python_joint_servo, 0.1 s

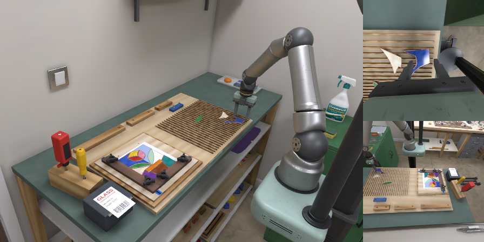R joints 45 34 5 105 -5 41 47, 426 -330 66, 0 -1 -100, -99 -11 0, 54. Torso joints 588. Base. Camera -21 929 762, 47 -72 -51, -80 -59 8
arm.servo_j([0.779, 0.586, 0.094, 1.835, -0.086, 0.721, 0.828])
arm.gripper.move(0.054)
torso.move(0.588)
base.move(0.000, 0.000, 0.000)

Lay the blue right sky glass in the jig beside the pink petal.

arm.servo_j([0.770, 0.610, 0.089, 1.841, -0.088, 0.691, 0.834])
